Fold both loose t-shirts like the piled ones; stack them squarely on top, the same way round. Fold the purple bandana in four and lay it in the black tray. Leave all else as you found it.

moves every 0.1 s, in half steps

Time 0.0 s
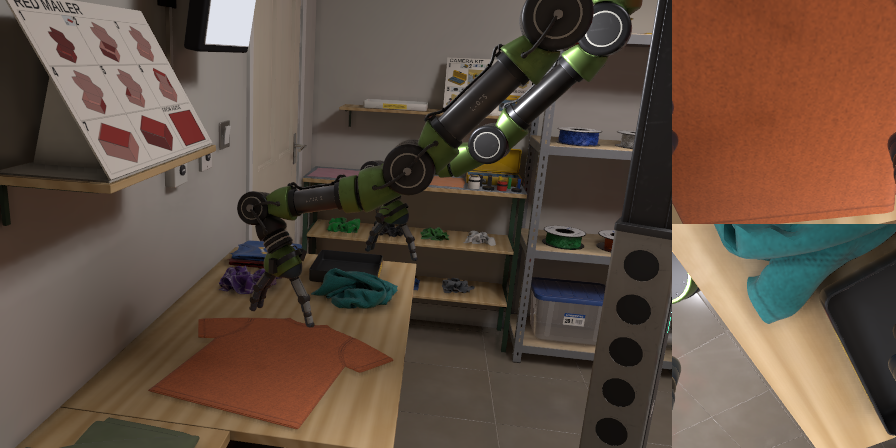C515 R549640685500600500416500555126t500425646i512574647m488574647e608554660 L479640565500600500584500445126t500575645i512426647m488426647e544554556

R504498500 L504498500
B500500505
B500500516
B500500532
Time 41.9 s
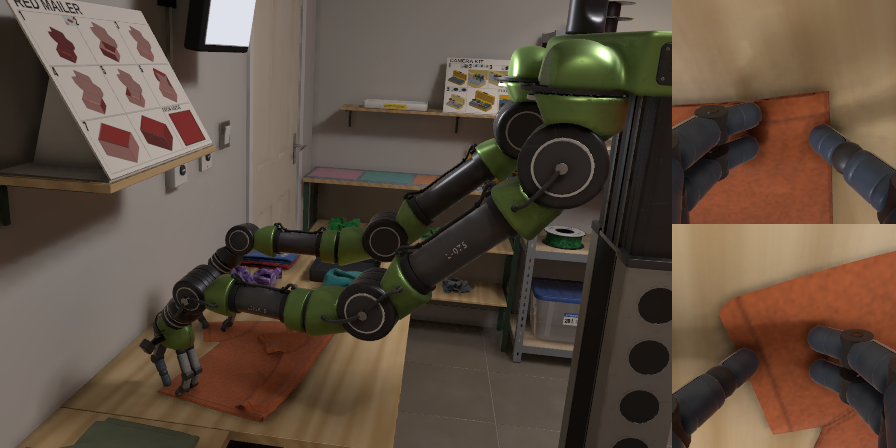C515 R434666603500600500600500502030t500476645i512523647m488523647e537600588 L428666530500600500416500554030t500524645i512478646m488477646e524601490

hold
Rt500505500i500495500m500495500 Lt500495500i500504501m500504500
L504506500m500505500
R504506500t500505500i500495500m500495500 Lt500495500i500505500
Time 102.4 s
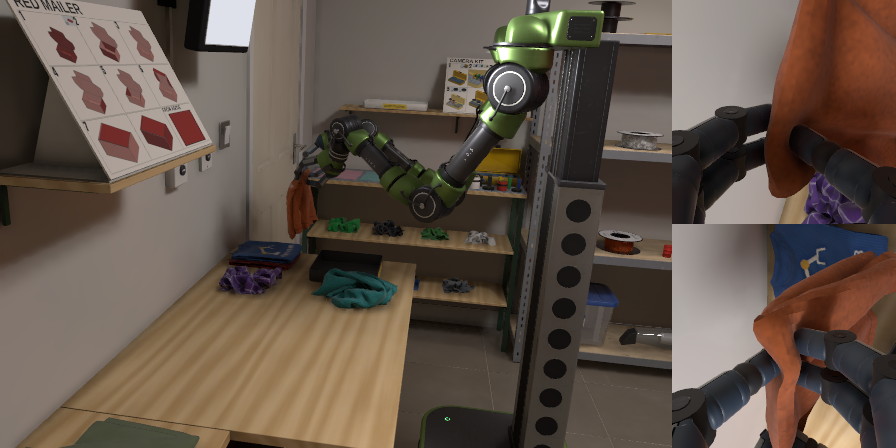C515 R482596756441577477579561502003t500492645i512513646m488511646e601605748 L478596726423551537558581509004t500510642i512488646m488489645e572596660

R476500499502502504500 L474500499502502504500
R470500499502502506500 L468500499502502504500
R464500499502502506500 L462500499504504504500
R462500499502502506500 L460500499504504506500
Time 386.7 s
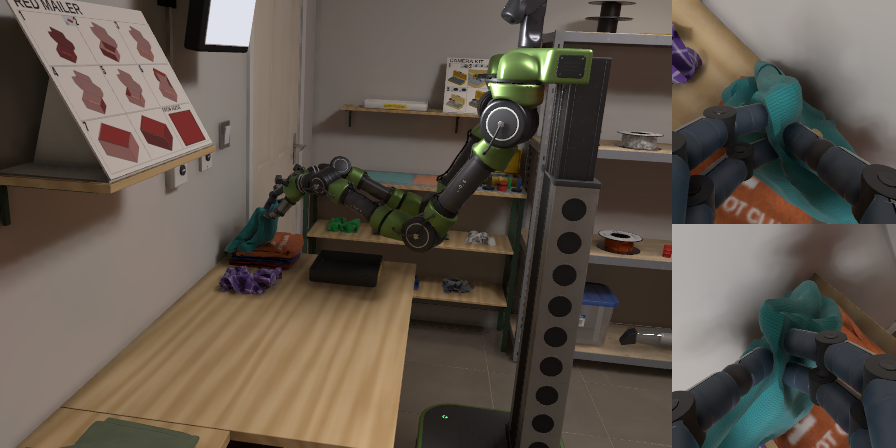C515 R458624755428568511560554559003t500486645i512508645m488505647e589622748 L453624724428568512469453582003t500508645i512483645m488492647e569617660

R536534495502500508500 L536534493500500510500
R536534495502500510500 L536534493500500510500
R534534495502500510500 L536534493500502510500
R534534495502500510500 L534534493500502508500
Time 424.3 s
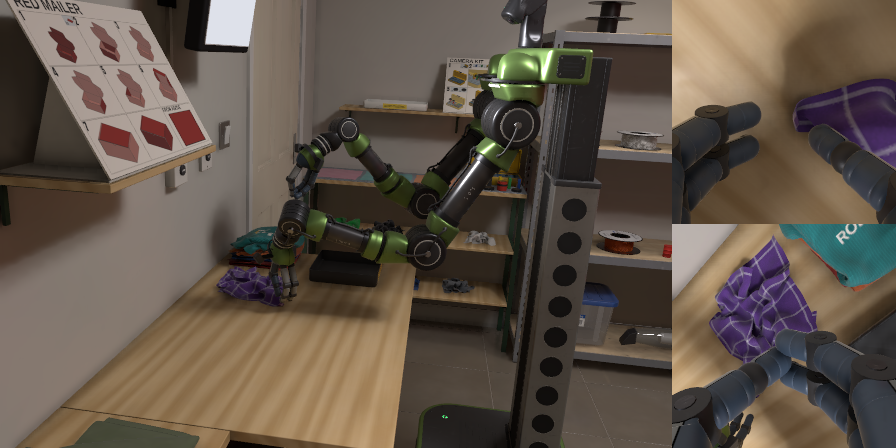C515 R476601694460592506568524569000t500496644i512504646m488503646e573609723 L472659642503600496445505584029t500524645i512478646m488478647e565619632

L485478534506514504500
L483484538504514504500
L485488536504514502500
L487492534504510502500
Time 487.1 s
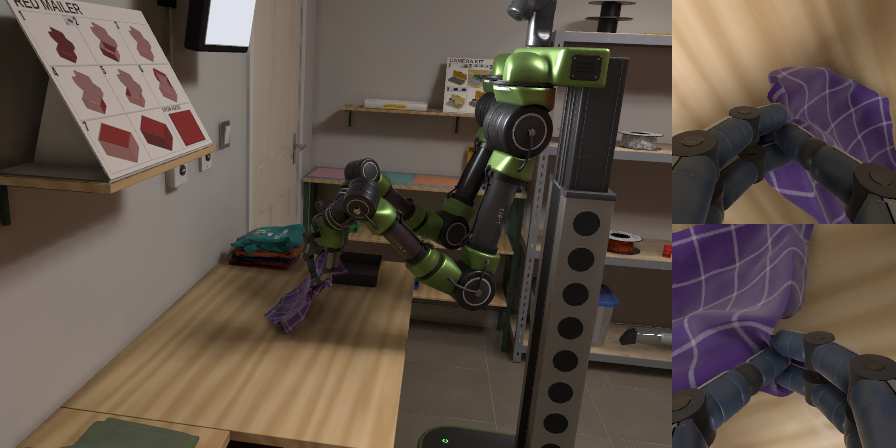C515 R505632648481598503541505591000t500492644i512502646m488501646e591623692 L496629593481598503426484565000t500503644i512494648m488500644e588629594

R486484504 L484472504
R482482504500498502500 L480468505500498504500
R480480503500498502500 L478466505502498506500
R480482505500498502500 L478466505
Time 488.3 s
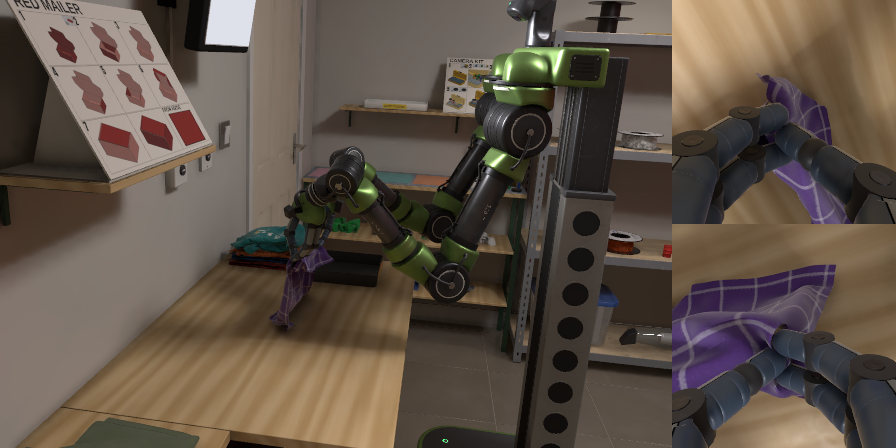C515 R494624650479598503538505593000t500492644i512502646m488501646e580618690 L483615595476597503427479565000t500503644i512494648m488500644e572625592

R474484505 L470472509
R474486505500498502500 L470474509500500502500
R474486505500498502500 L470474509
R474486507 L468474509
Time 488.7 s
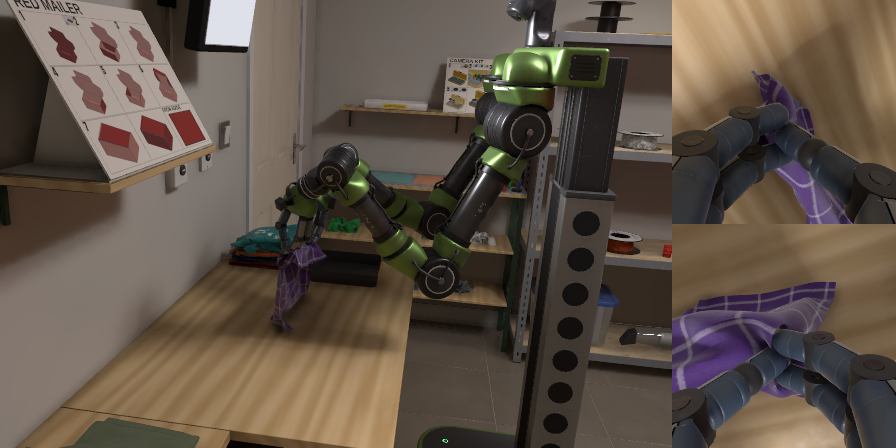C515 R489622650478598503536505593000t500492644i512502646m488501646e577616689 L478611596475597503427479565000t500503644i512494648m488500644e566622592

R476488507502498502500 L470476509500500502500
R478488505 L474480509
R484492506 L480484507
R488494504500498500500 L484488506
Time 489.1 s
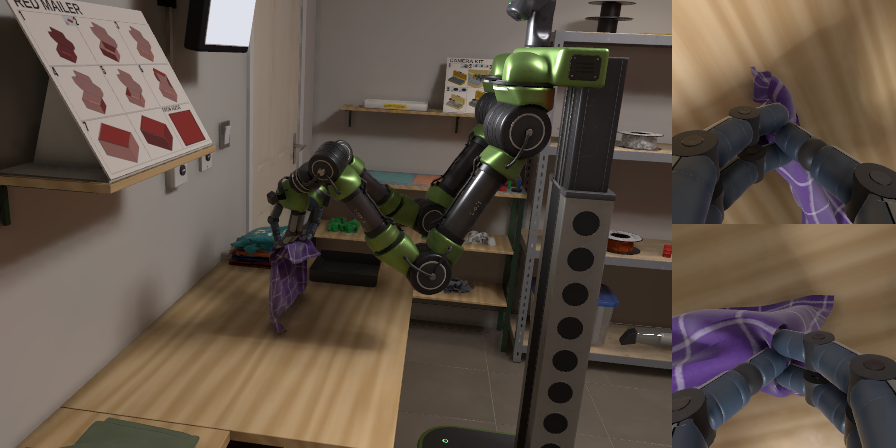C515 R485621651478597504536505593000t500492644i512502646m488501646e574614689 L474608598475597504427478565000t500503644i512494648m488500644e561620592

hold
R498496502
hold
L502496502
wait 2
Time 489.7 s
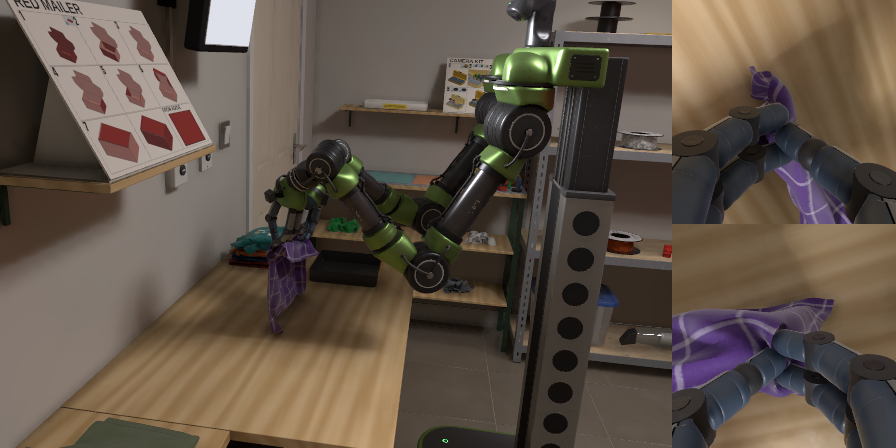C515 R485621651478598503535505594000t500492644i512502646m488501646e572613689 L473608598474597503427478565000t500503644i512494648m488500644e560619592

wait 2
R506500502 L506502502
R512502504 L512508502
R520506505500502502500 L520514505
R528508505 L526520505500502498500
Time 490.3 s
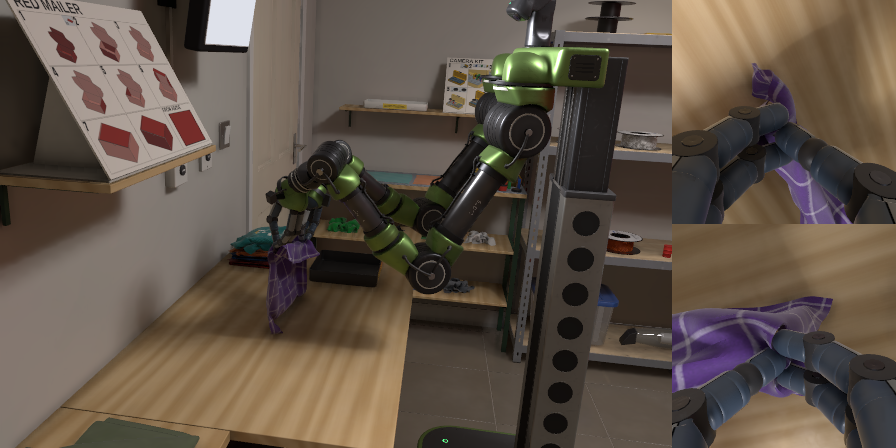C515 R486621651478597503535505593000t500492644i512502646m488501646e574614689 L474609598474597503427478565000t500503644i512494648m488500644e562620592

R536510505500504502500 L532524505
R540512507 L538528505500502496500
R542512507500504498500 L542530503500500496500
R542514507 L544530503
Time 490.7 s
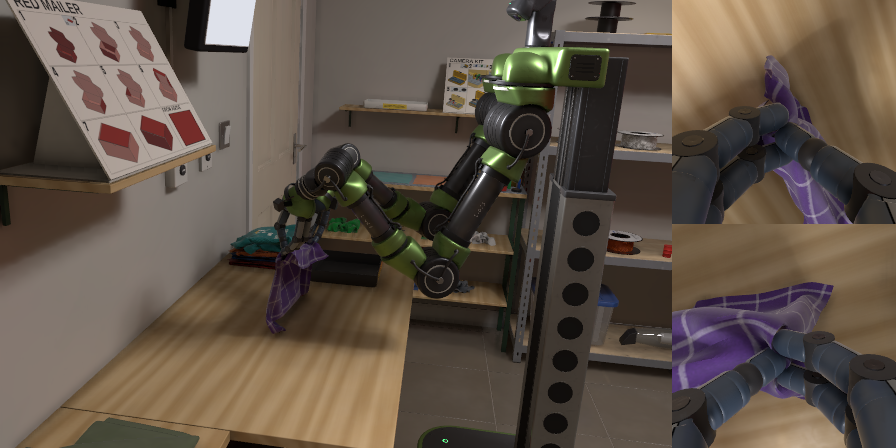C515 R491623652477597504537505593000t500492644i512502646m488501646e578617690 L479613599476597504427479565000t500503644i512494648m488500644e567622593

R542514507498502496500 L546528503500500496500
R542514507 L548528503
R542514505498502496500 L548526501498500496500
R542514505500502496500 L548526499498500496500
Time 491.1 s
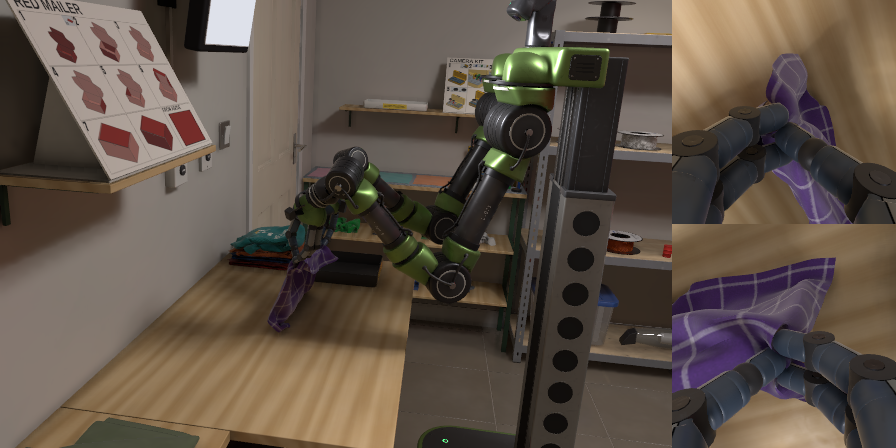C515 R497626653479598503538505592000t500492644i512502646m488501646e583620692 L486618599478597504427481565000t500503644i512494648m488500644e574626594

R540516503500502496500 L546526497498500496500
R540516501498502496500 L546528497500500496500
R540518499498504496500 L544530497500500496500
R540518497498504496500 L544530497500500494500
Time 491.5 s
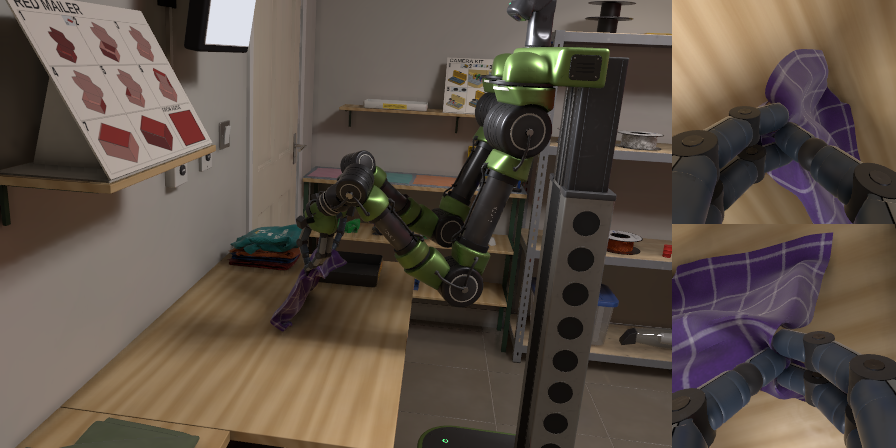C515 R503628653481598503539505592000t500492644i512502646m488501646e588622693 L493623598480598503426483565000t500503644i512494648m488500644e581628594

R540522497498504494500 L544530497
R540522497 L544530497498500496500
R540524499500504496500 L544530497498500496500
R540522497500502496500 L544530495498500496500
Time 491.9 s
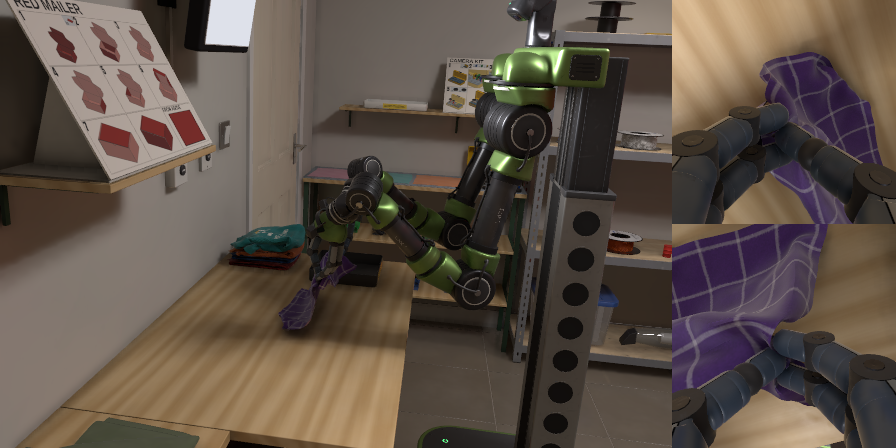C515 R510632652484599502541505591000t500492644i512502646m488501646e593625694 L499628598482598503426485565000t500503644i512494648m488500644e589630595

R540522497500502496500 L544530495498500494500
R540524497498502496500 L544532495
R540524497498500496500 L544532495498500494500
R540524497498500496500 L544532495
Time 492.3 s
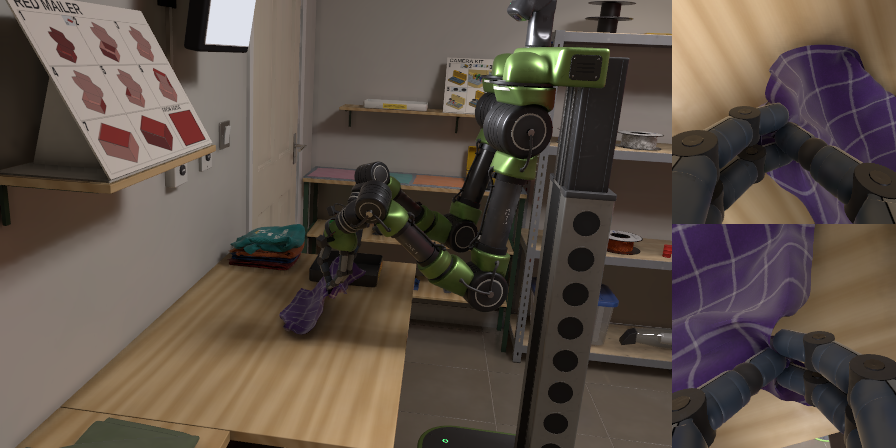C515 R516636651486599502542504591000t500492644i512502646m488501646e598627695 L506633597485599502425487565000t500503644i512494648m488500644e596631596

R540524497500500496500 L542532495498500494500
R540524497500500496500 L542532495
R540526495500500496500 L542532493500500494500
R540526495498500496500 L542532493500500494500
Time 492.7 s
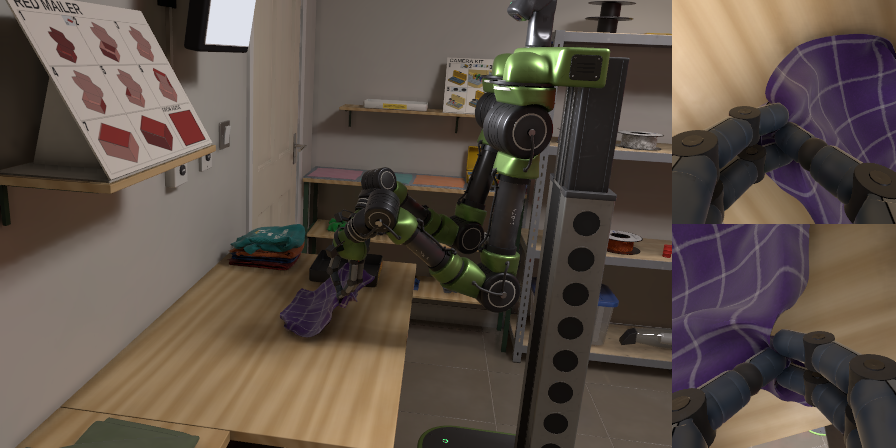C515 R522640651488599502542503591000t500492644i512502646m488501646e603628697 L513638596488599502425490566000t500503644i512494648m488500644e604631598

R540526495498500494500 L542532493498500494500
R540526495 L542532495498500494500
R542526495500500496500 L542532495498500494500
R542528495500500496500 L544532493
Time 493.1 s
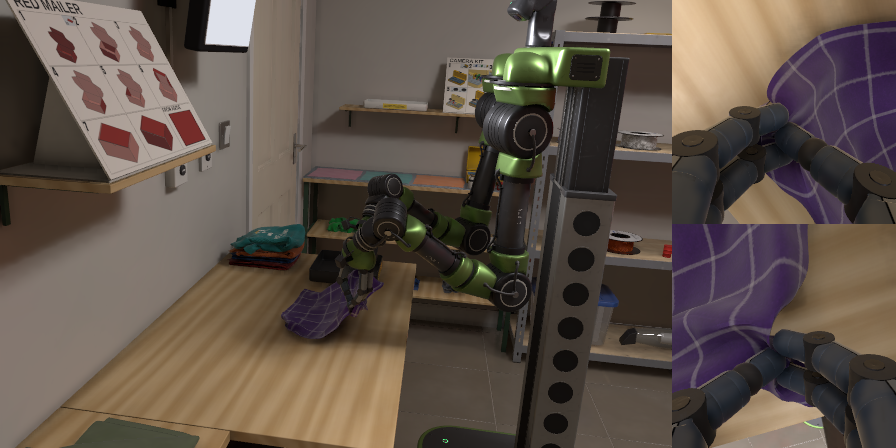C515 R528644650491600501542503591000t500492644i512502646m488501646e609629699 L519643595491600501425492566000t500503644i512494648m488500644e611631599

R544528495500500496500 L544530493498500496500
R542528495498500494500 L546530493498500496500
R544528495 L544530495498500494500
R544528495498500494500 L544530495
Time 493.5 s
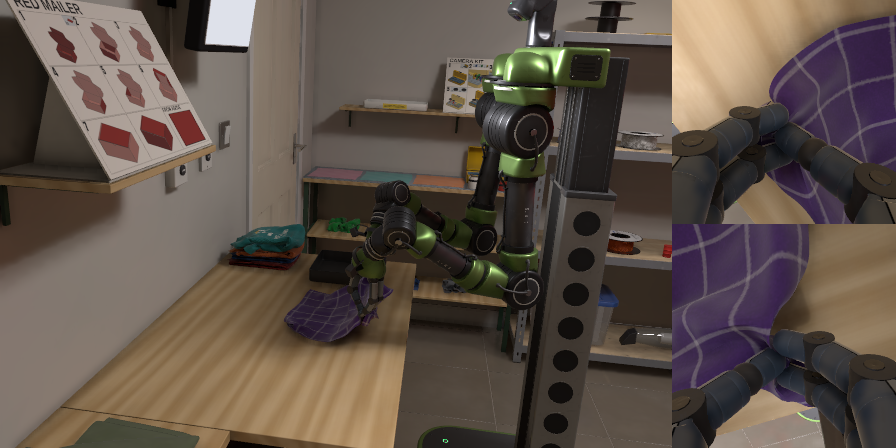C515 R534649649493600501542502591000t500492644i512502646m488501646e614630701 L526648594494600501425495566000t500503644i512494648m488500644e618631601

R542528495 L540528495500500496500
R536524495500500496500 L538524495500500496500
R530520497 L530518495
R524514497500500498500 L524514497
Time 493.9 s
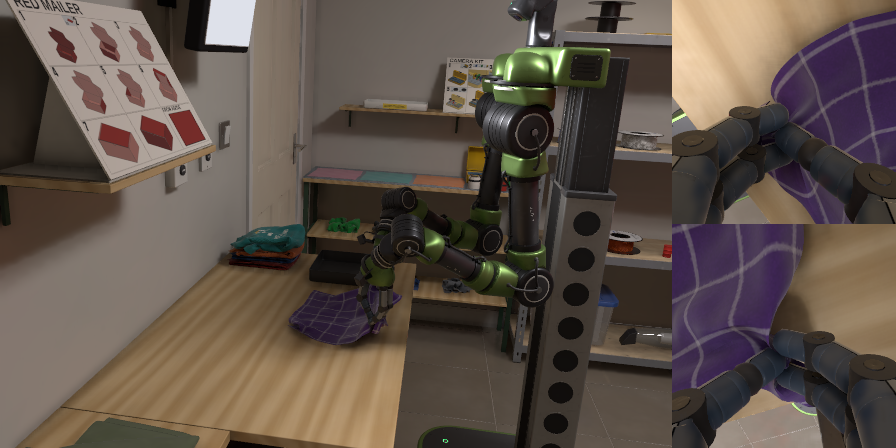C515 R540653648496600501542501591000t500492644i512502646m488501646e619631703 L532653593496600501425496566000t500503644i512494648m488500644e624629603

hold
hold
hold
hold
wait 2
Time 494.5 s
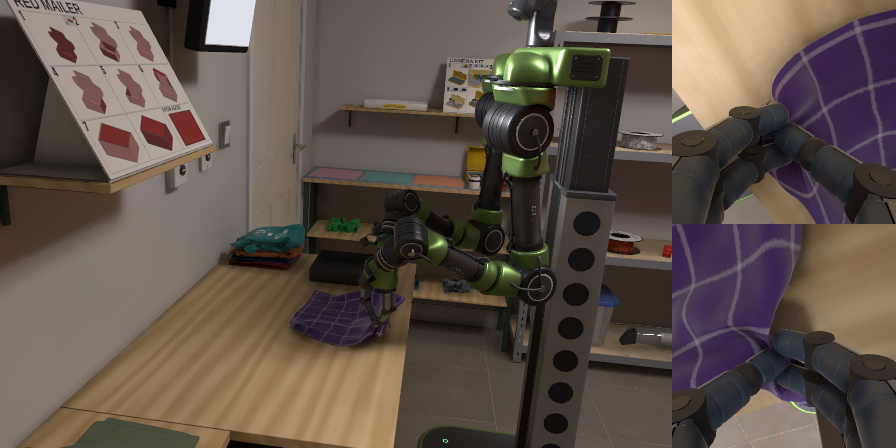C515 R542654648496600501542501591000t500492644i512502646m488501646e620631704 L533654592496600501425497566000t500503644i512494648m488500644e626629604

hold
L502500498
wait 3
R500500502 L500500502
R496502502 L496502502498500498500
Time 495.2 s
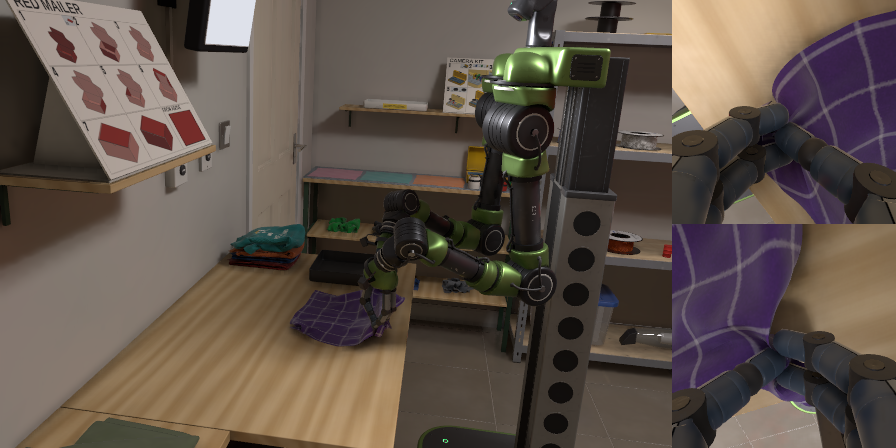C515 R542654648496600501542501591000t500492644i512502646m488501646e620631704 L533654592496600501425497566000t500503644i512494648m488500644e626629604

R492506504500502498500 L492504504
R486508504 L486506504498498498500
R482510504 L484510504500498498500
R480512503500500498500 L480512503500498498500
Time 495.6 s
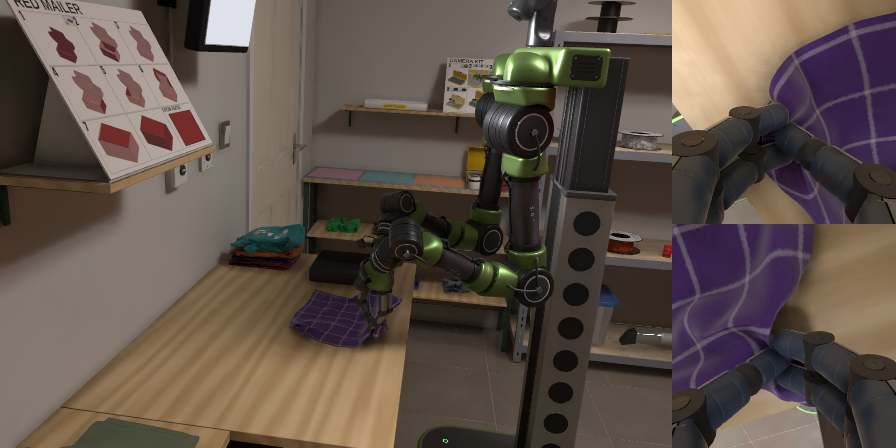C515 R539655648497600501543501590000t500492644i512502646m488501646e619631703 L531655593498600500424498565000t500503644i512494648m488500644e624630603

R480514503500500496500 L478514503500500498500
R480516503 L478514503498500496500
R480518503 L480516503
R480518503498500498500 L480516503
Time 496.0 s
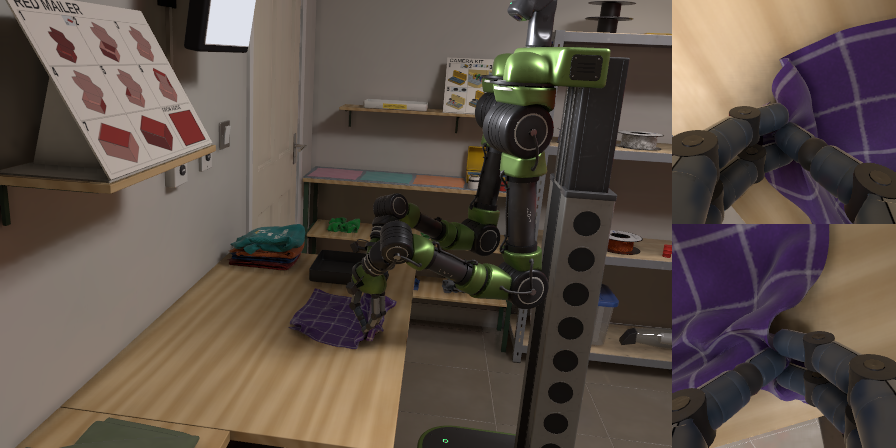C515 R536658648499600501543500591000t500492644i512502646m488501646e616631702 L527658593500600500424500565000t500503644i512494648m488500644e620630602

R482518504 L482518504
R482518504 L484520504500500498500
R484520504 L484520504
R484520502 L484520504
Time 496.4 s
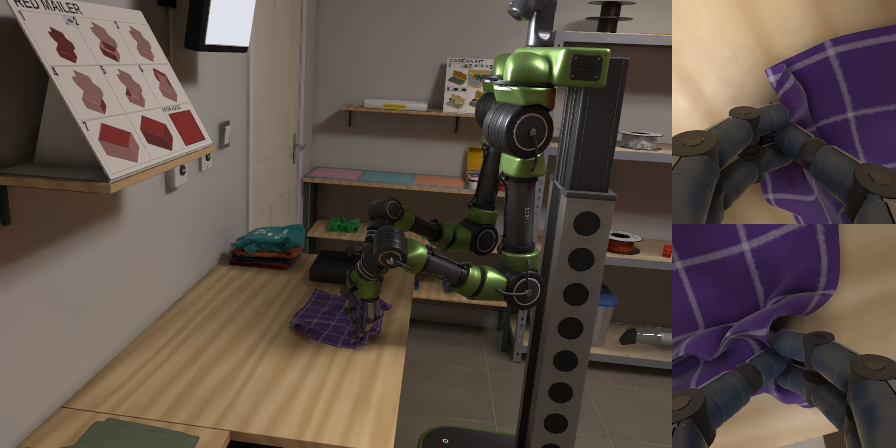C515 R533661649500600500542500591000t500492644i512502646m488501646e614631701 L524661594501600500424501565000t500503644i512494648m488500644e618631601

R486520502 L486520504
R488518502 L488518502
R492516502 L492516502
R494512502500500500500 L494510502
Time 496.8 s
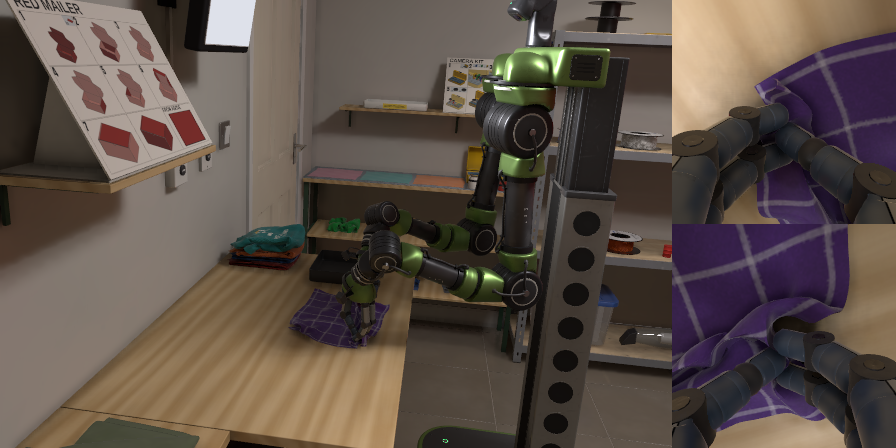C515 R531664649500600500542500591000t500492644i512502646m488501646e613630701 L522664594501600500424501565000t500503644i512494648m488500644e617631600

L498506502
hold
hold
L502500500
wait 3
R506498500 L506500500
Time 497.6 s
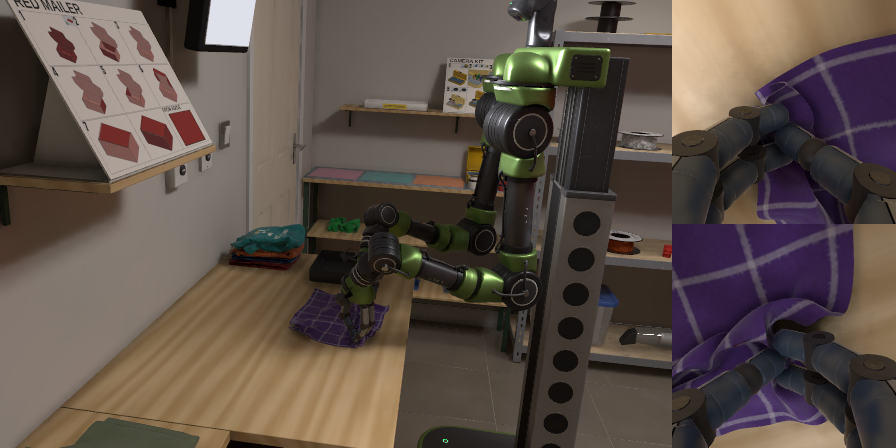C515 R530665649500600500542500591000t500492644i512502646m488501646e613630701 L522665594501600500424501565000t500503644i512494648m488500644e616631600

R510498500 L510498500500500502500
R518498500 L516498498
R524500499 L522498499
R530500499 L528498499
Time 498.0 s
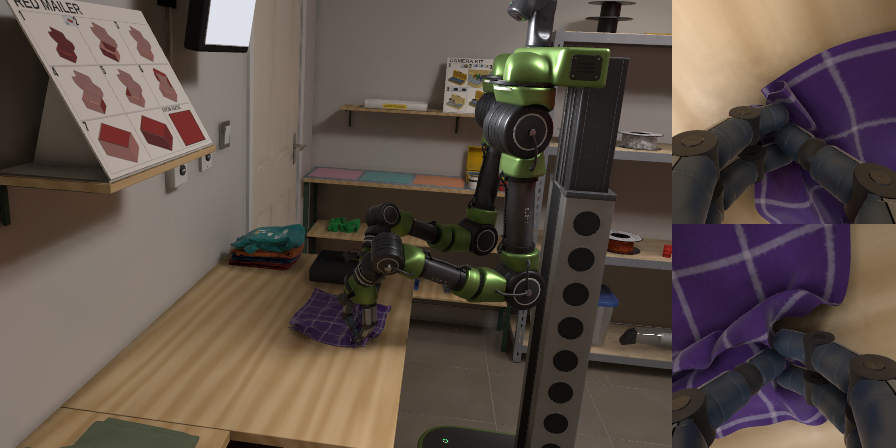C515 R532665649500600500542500591000t500492644i512502646m488501646e615631702 L524665594500600500424500565000t500503644i512494648m488500644e619630601

R532500499 L532498499
R534498499 L536498497
R536498499 L536500497
R538500499 L536500499
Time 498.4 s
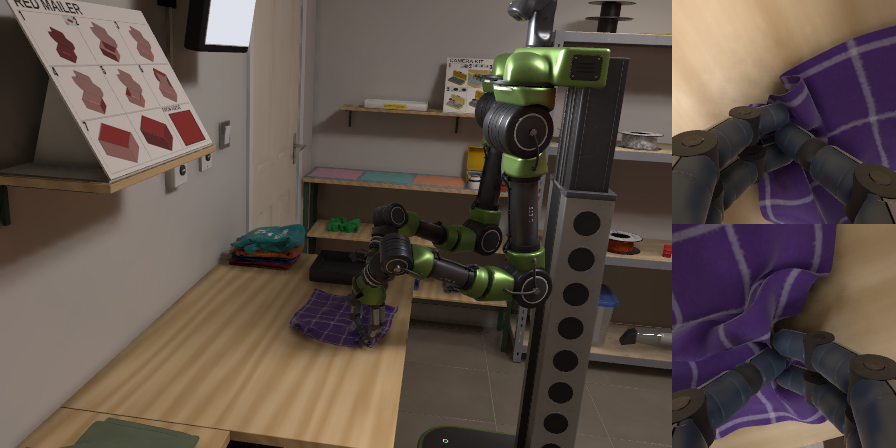C515 R537665648500600500542500591000t500492644i512502646m488501646e619631703 L529665594500600500424500565000t500503644i512494648m488500644e623630602

R536500499 L536500501
R534502501 L534502501
R530500501 L532502501
R526500501 L526502501
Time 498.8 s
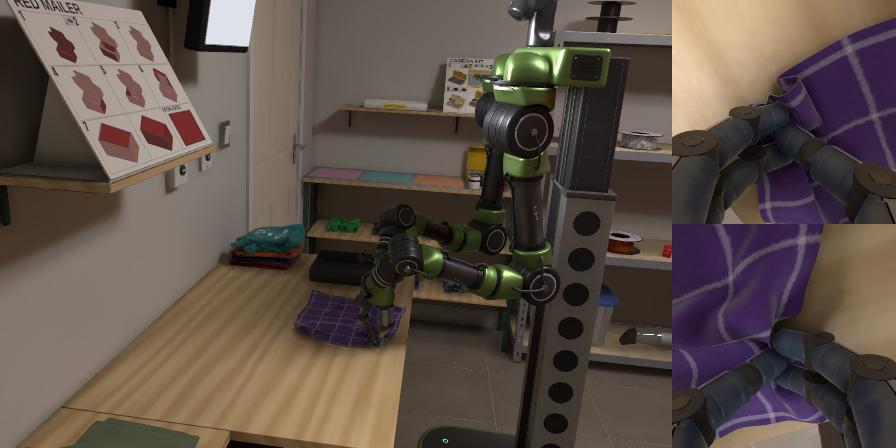C515 R542665648500600500542500591000t500492644i512502646m488501646e622631705 L534665594500600500424500565000t500503644i512494648m488500644e628629604

R520502501 L520502501
R514500500
hold
L504500500
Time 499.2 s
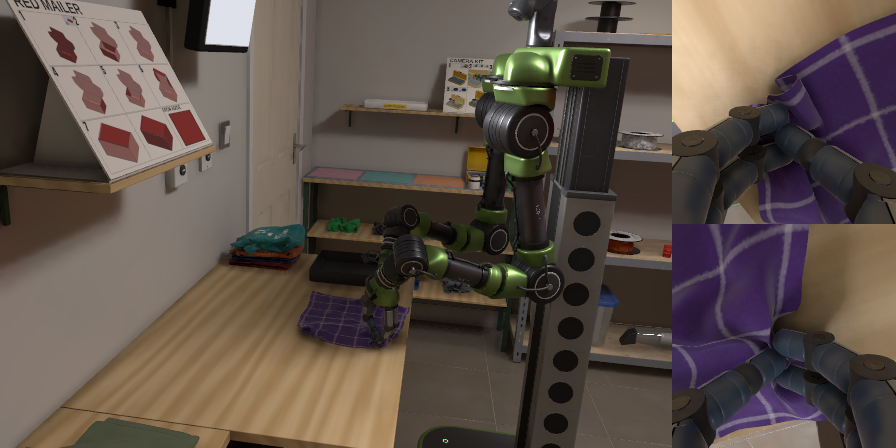C515 R545665648500600500542500591000t500492644i512502646m488501646e624631706 L536665594500600500424500565000t500503644i512494648m488500644e631628605

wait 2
Rt500517491i500488494m500488494 Lt500484490i500517490m500508495
Rt500503496i500502498m500503498 Lt500499497i500501497m500494500
Rt500486500i500515500m500519500 Lt500517501i500489499m500484501
Rt500480501i500521501m500524501 Lt500524502i500484499m500479502
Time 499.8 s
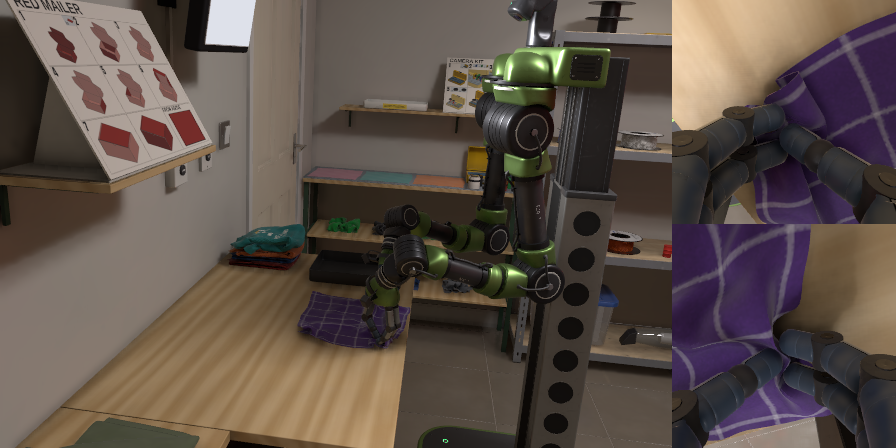C515 R545665648500600500542500591007t500486644i512510645m488511645e624631706 L536665594500600500424500565004t500511644i512489647m488492644e631628605

Rt500480503i500522502m500522502 Lt500523503i500480500m500477503
Rt500490501i500513501m500512501 Lt500512501i500487500
Rm500504500 Lt500504500m500492501
Li500498500
Lm500499500
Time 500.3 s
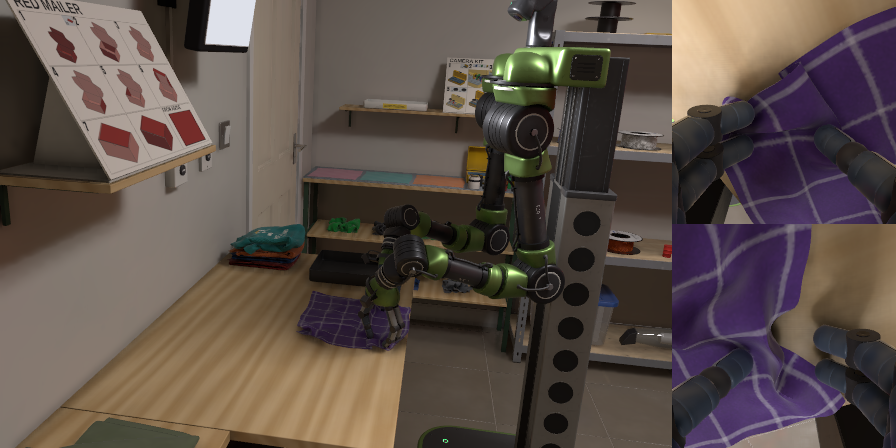C515 R545665648500600500542500591037t500472645i512527647m488526646e624631706 L536665594500600500424500565037t500528646i512473647m488473647e631628605

hold
L502498500
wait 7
R500492500 L502492500
R500482500 L500482500500500502500
R498468502502500502500 L498468502
R494456502 L494456502500502502500
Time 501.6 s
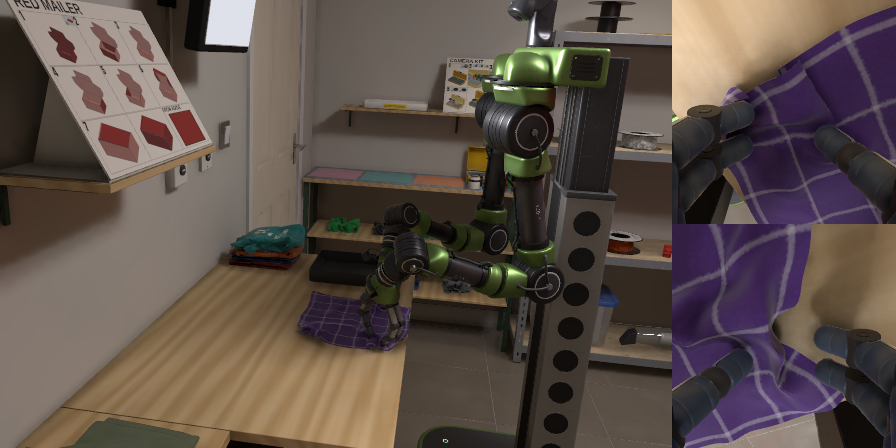C515 R545663648500600500542500591037t500472645i512527647m488526646e624631706 L536663593499600500424500565037t500528646i512473647m488473647e630628605

R482448506502498504500 L484450504500502504500
R470448507502498506500 L470448505500500508500
R456456513502500508500 L456456509498500510500
R446464515504500508500 L446464511496500512500
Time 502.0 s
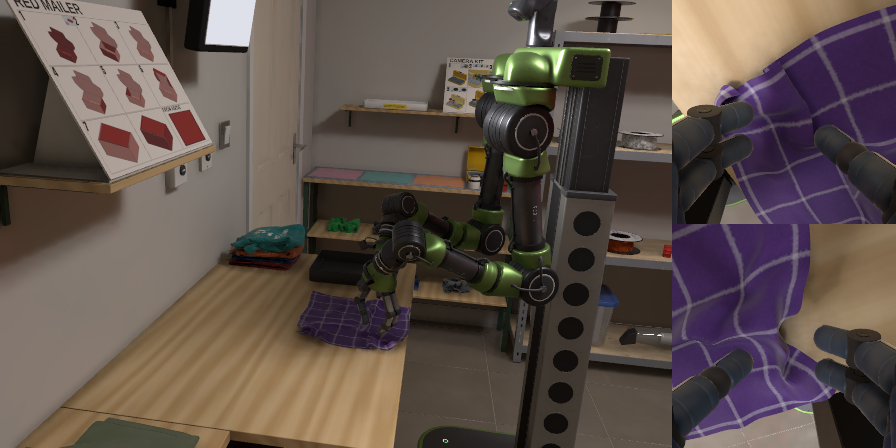C515 R540656649497600501542500591037t500472645i512527647m488526646e620631704 L532656594496600499425497566037t500528646i512473647m488473647e626629603

R437474518504500508500 L438474512496500512500
R433480518506500506500 L434480512494500514500
R433486520506500506500 L432484514494500514500
R431490520506500508500 L432488512494500514500
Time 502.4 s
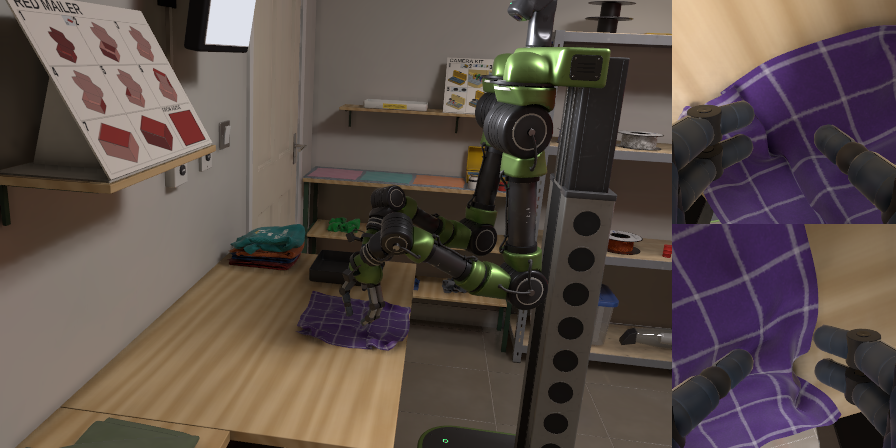C515 R530652652494600504542499591037t500472645i512527647m488526646e613630701 L521652596490599496425495566037t500528646i512473647m488473647e619630600

R431492520504500508500 L432492514494500512500
R431496520504500508500 L432494512494500512500
R431498518504500508500 L432498514494500512500
R431500518504500508500 L432500514496500512500
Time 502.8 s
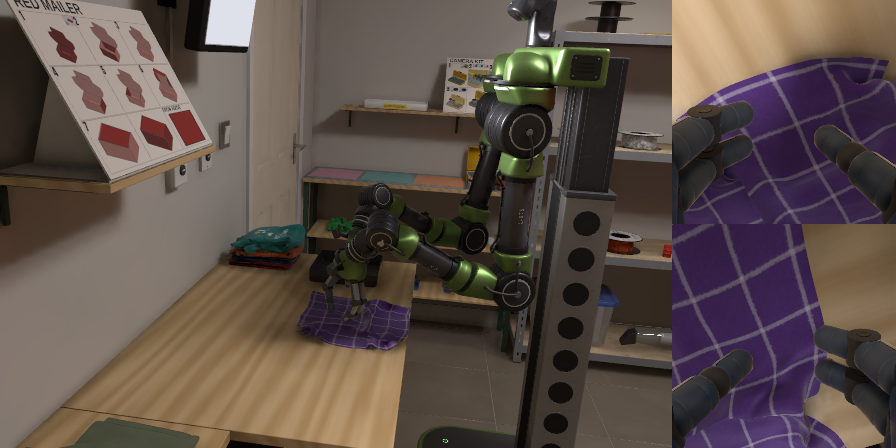C515 R519652655490599506542499591037t500472645i512527647m488526646e606629699 L510651598484598493425492566037t500528646i512473647m488473647e612631599

R431504518504500508500 L432502516496500512500
R431506518504500508500 L432504516496500510500
R433510520504500508500 L433506518496500510500
R431510518504500508500 L433508518496500510500
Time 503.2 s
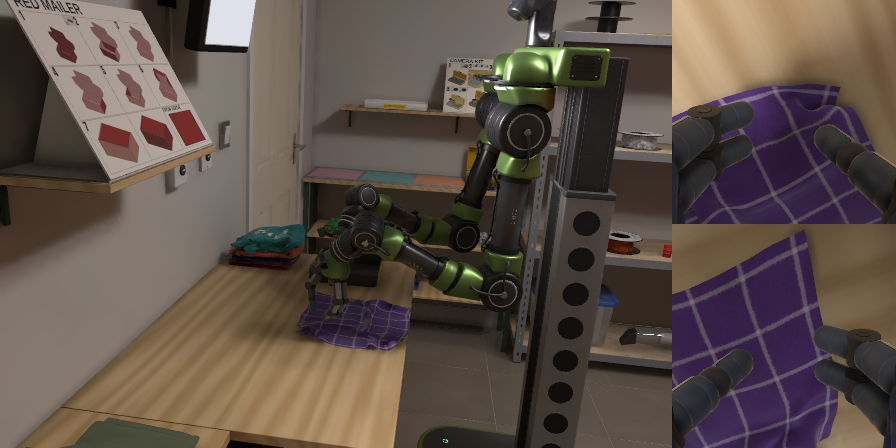C515 R508653658486599508542499591037t500472645i512527647m488526646e599627697 L499652600478597490426490566037t500528646i512473647m488473647e604631598

R433514518 L433510518496500510500
R433514518502500506500 L435512518496500510500
R440516516502500506500 L440514516496500508500
R446516515502500506500 L448514517498500508500
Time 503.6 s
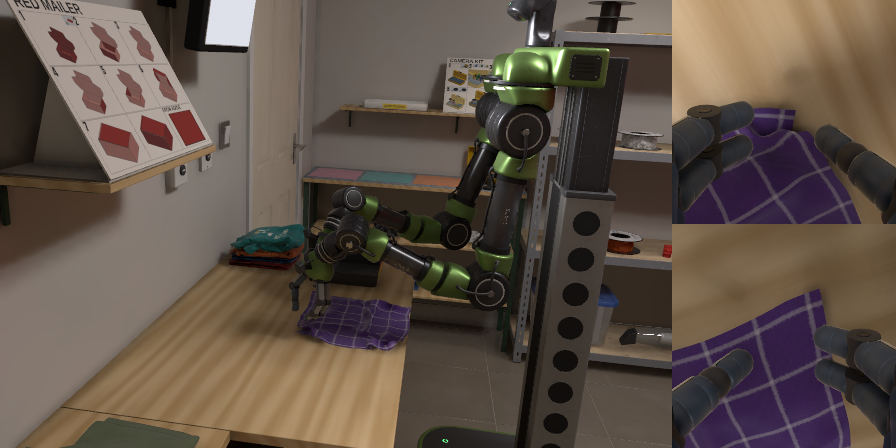C515 R497655661483598509542499591037t500472645i512527647m488526646e593625697 L488654603474596488426488566037t500528646i512473647m488473647e598631598

R458514513502500506500 L458510513498500506500
R470512509 L470508509
R482506506 L482504506
hold
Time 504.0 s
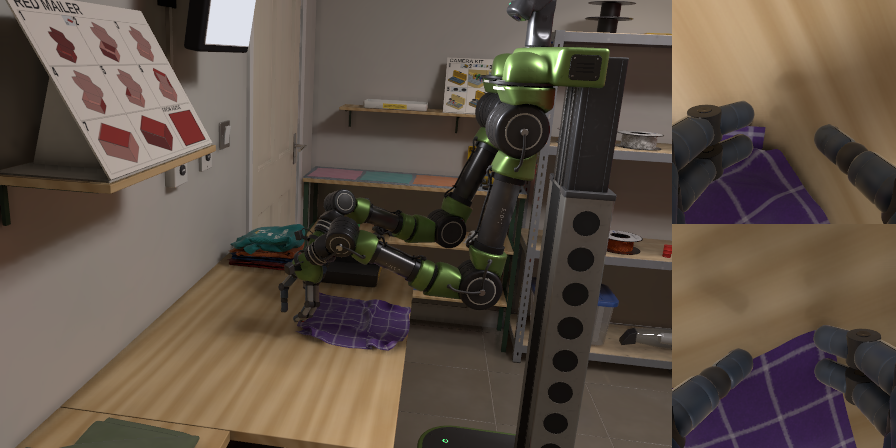C515 R491657662481598510542499591037t500472645i512527647m488526646e589624696 L482656604472595487426487566037t500528646i512473647m488473647e594630598

R498500502 L500500502
hold
hold
R502502500 L502502502
R504506500 L502506502
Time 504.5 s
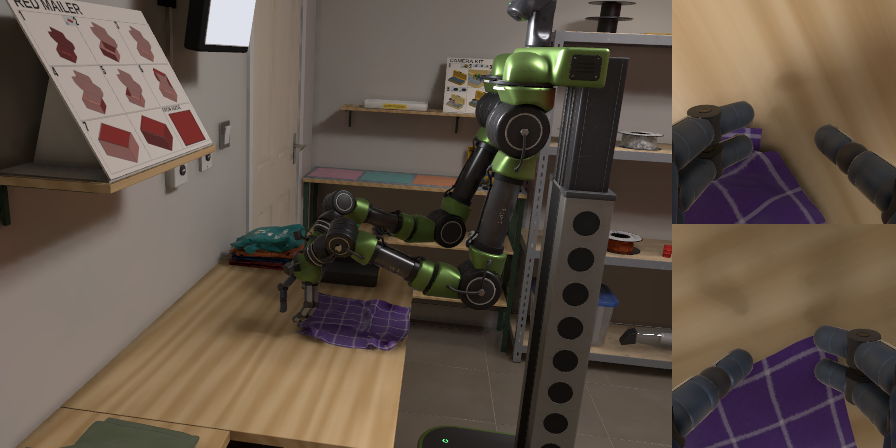C515 R490657662481598510542499591037t500472645i512527647m488526646e589623696 L482656604472595487426487566037t500528646i512473647m488473647e593630598

R504512498 L502512502
R506518496 L504518502
R506522496 L504522502
R506526494 L504526502
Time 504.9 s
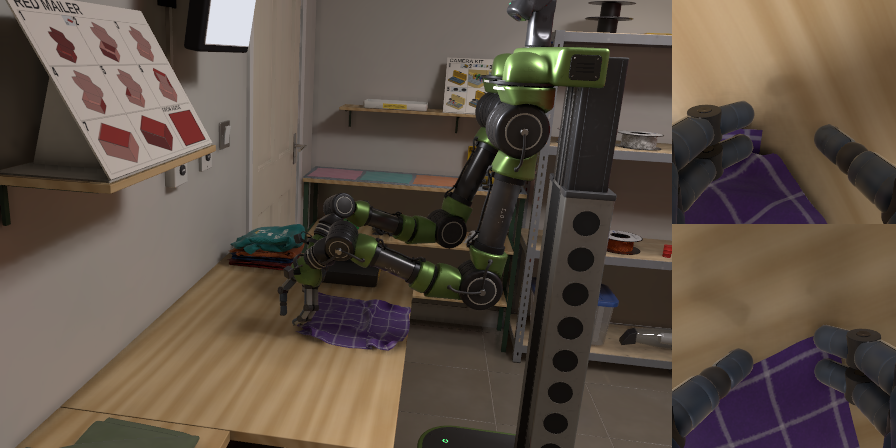C515 R491660662481598510542499591037t500472645i512527647m488526646e590624696 L482659605472595487426487566037t500528646i512473647m488473647e594631598

R506526494 L502526502
R506524494 L502524502
R506518496 L502520502
R504514498 L502514502
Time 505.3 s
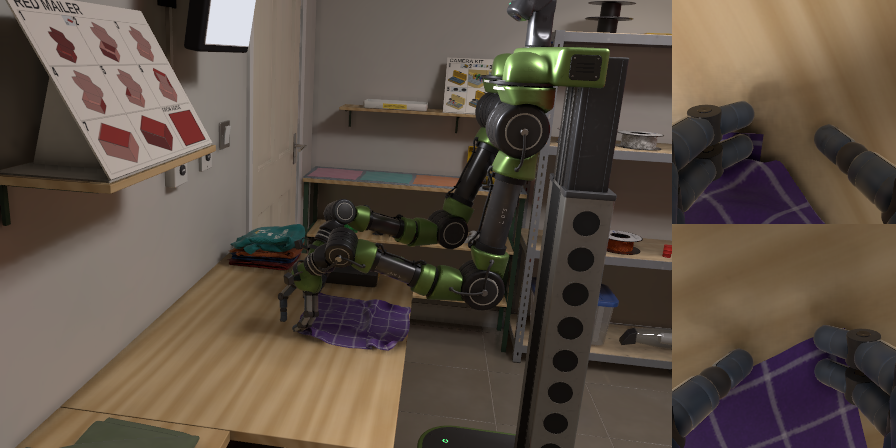C515 R491664661481598510542499591037t500472645i512527647m488526646e591624696 L482663605472595487426487566037t500528646i512473647m488473647e595631598

hold
hold
L502500500
hold
hold
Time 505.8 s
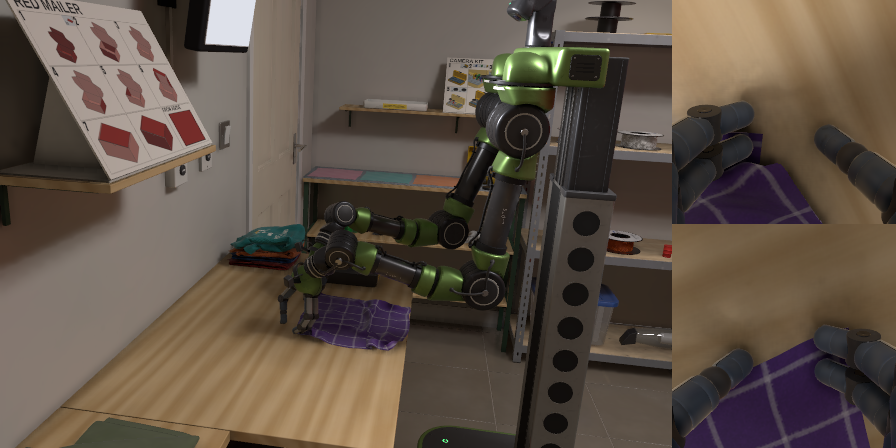C515 R491665661481598510542499591037t500472645i512527647m488526646e591624696 L482664605472595487426487566037t500528646i512473647m488473647e596631598

R502500500
L502500500
R502502500 L502502500
R502502502
R502504502 L500504500
hold
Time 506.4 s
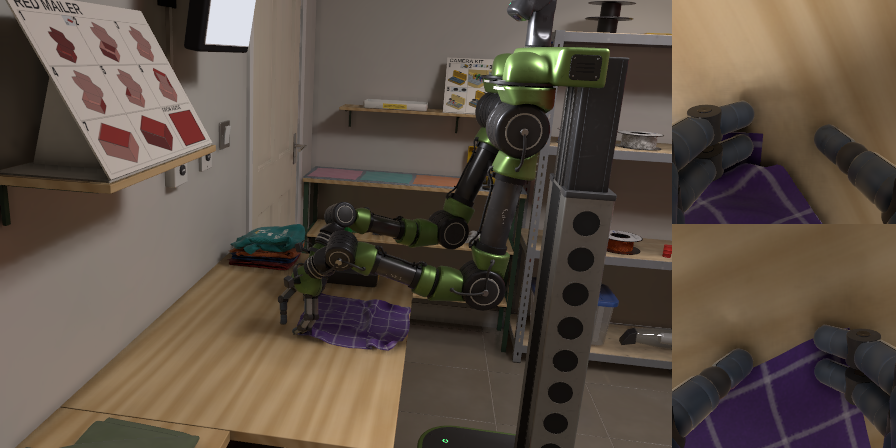C515 R491666661481598510542499591037t500472645i512527647m488526646e591624696 L482665605472595487426487566037t500528646i512473647m488474646e596631598

L500504500
R500502500
R500502500m500501501
hold
Rm500501501
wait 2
L498502500
R498502502 L496502498
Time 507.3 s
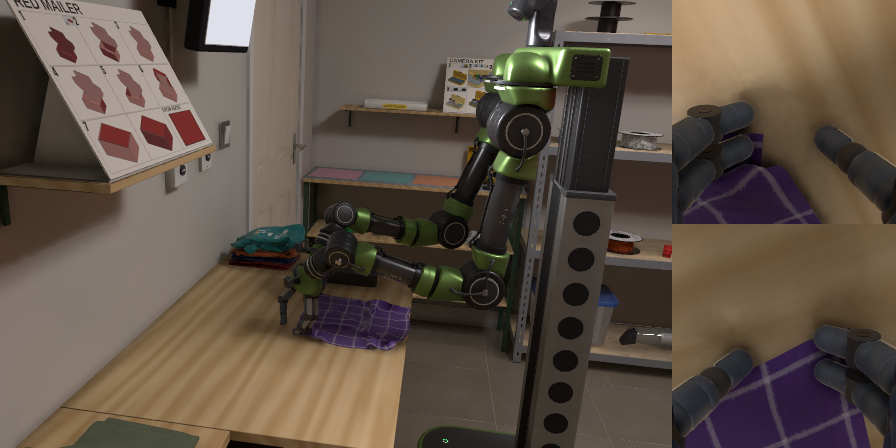C515 R491666661481598510542499591037t500472645i512527647m488526646e591624696 L482665605472595487426487566037t500528646i512473647m488474646e595631598

R496502502 L492502496
R494502502m500502501 L488500494
R490500502 L482498492m500499501
R488500504 L478498489
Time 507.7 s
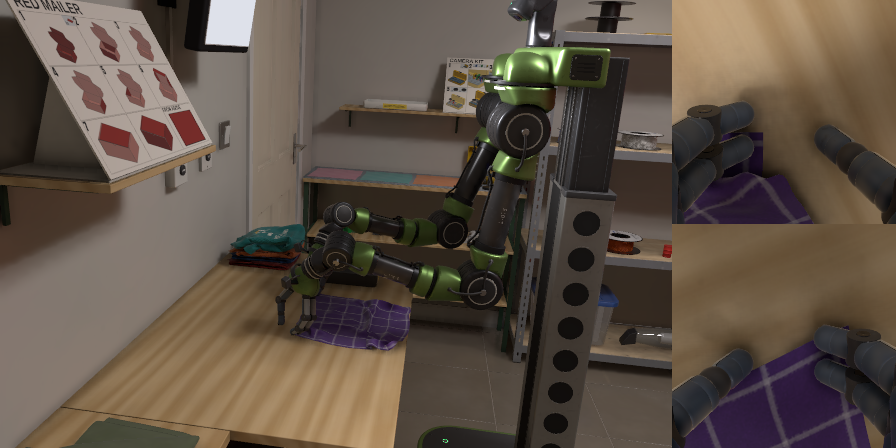C515 R491666661481598510542499591037t500472645i512527647m488526646e590624696 L480665604472595487426487566037t500528646i512473647m488474646e594630598

R486500504 L476496489m500499501
R484498504m500501501 L474496489m500499501
R482498504 L474494491
R482498504m500501501 L474494493
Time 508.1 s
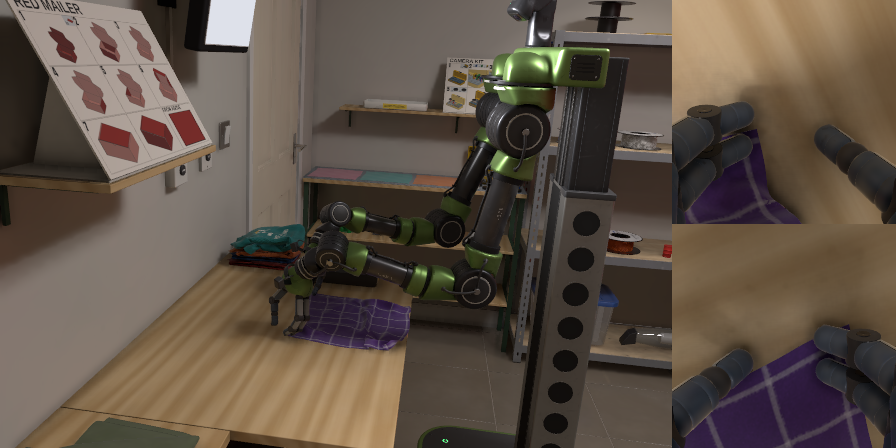C515 R488666661481598510542499591038t500472645i512527647m488527647e588623696 L476664602472595487426487566038t500528646i512473647m488473647e590630598

R480498505 L472494495
R480498505 L472496497
R478498505 L470500499m500501499
R478498505m500499500 L470500499
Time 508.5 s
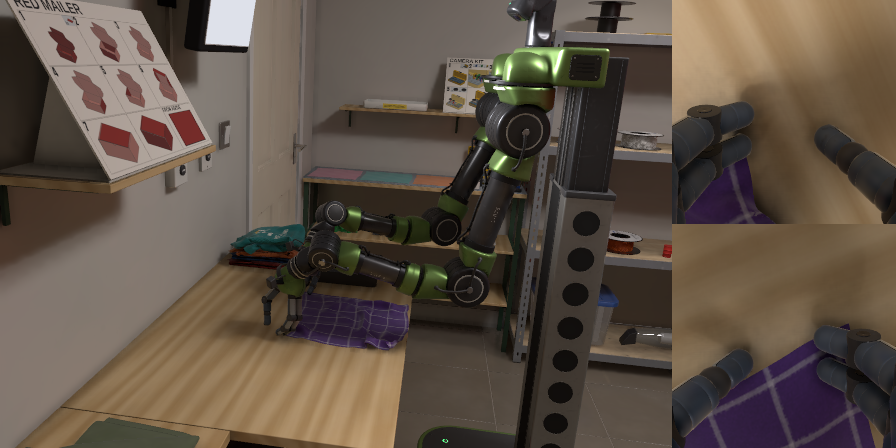C515 R485666662481598510542499591038t500472645i512527647m488528647e585622696 L471664601472595487426487566038t500528646i512473647m488473647e585629598

R478498505 L470502499
R476500505 L470502499
R476500503 L470502499
R476500503m500499499 L470504499
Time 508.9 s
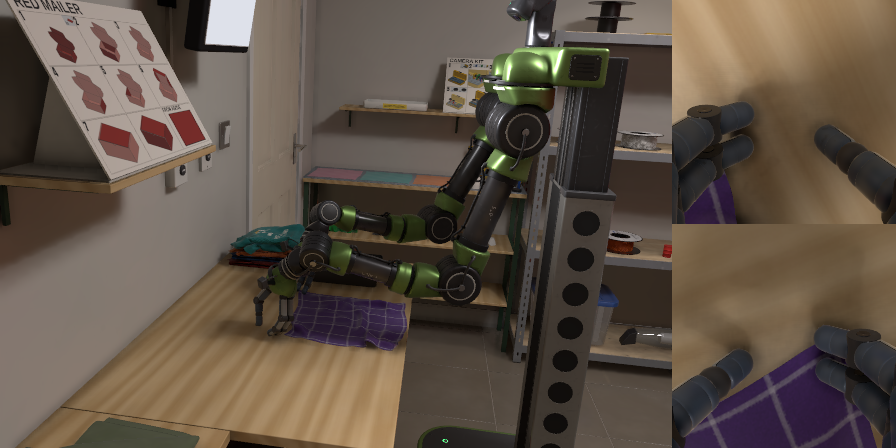C515 R481666662481598510542499591038t500472645i512527647m488527647e582620695 L467665601472595487426487566037t500528646i512473647m488474646e581628598

R476500505 L470502501
R474498505 L470500501
R474498505 L472496503m500499501
R472500505 L472496503
